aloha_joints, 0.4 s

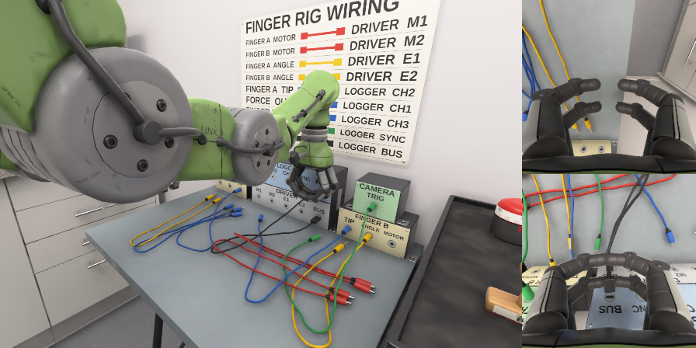R joints -9 27 36 45 128 138 47, 620 -112 103, 0 0 -100, 0 100 0, 0, tips 18 -7 129, 18 3 129, -18 14 130, -18 -13 128. L joints 16 -17 64 62 125 142 18, 466 311 60, 0 0 -100, 1 100 0, 21, tips 18 18 131, 18 -19 130, -18 -18 131, -18 18 131. Torso joints 726. Base. Camera 86 -402 370, 73 61 -32, 65 -76 1
[0.285, -0.292, 1.123, 1.083, 2.178, 2.470, 0.317, 0.17, 0.018, 0.018, 0.131, 0.018, -0.019, 0.130, -0.018, -0.018, 0.131, -0.018, 0.018, 0.131, -0.157, 0.465, 0.632, 0.787, 2.229, 2.401, 0.821, 0.00, 0.018, -0.007, 0.129, 0.018, 0.003, 0.129, -0.018, 0.014, 0.130, -0.018, -0.013, 0.128, 0.726, 0.000, 0.000, 0.000]

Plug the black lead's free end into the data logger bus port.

[0.285, -0.292, 1.123, 1.083, 2.178, 2.470, 0.317, 0.17, 0.018, 0.018, 0.131, 0.018, -0.018, 0.130, -0.018, -0.018, 0.131, -0.018, 0.018, 0.131, -0.152, 0.515, 0.585, 0.766, 2.256, 2.362, 0.842, 0.00, 0.018, 0.008, 0.118, 0.018, -0.020, 0.109, -0.018, -0.012, 0.112, -0.018, 0.012, 0.112, 0.726, 0.000, 0.000, 0.000]
